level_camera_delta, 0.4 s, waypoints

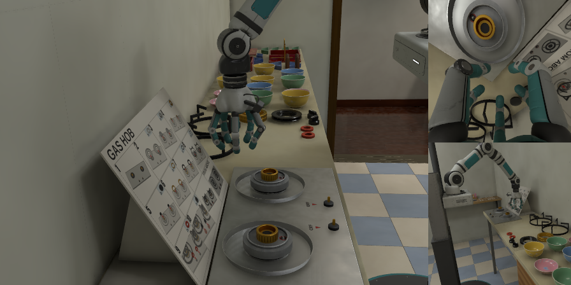R 41 412 1083, 1 100 0, -92 1 39, 64, tips 0 -40 147, 38 -13 147, 23 32 146, -23 33 146, -38 -12 147. Base. Camera 521, -2 35 94, 100 4 0

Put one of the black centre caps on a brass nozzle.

R439501548500435500501t500500499i500500500m501500500r500500500l500500500 B500500500
